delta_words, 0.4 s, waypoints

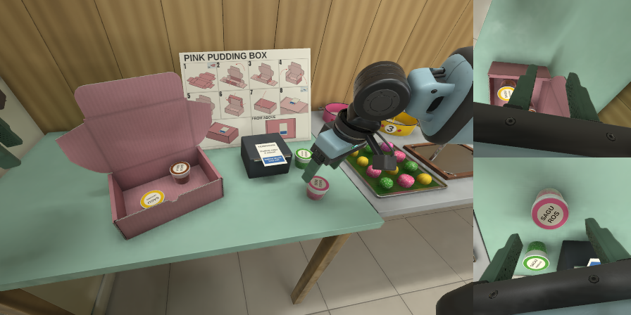R 200 322 336, -10 98 18, -87 0 -50, 81. L -359 190 244, -11 97 20, -48 -23 84, 38. Base. Head -16 40. Camera 406, 0 64 76, 100 0 0

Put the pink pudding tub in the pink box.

R right 1 down 38 near 2 tipaway 0 close 3 L left 1 B500500500 E500500
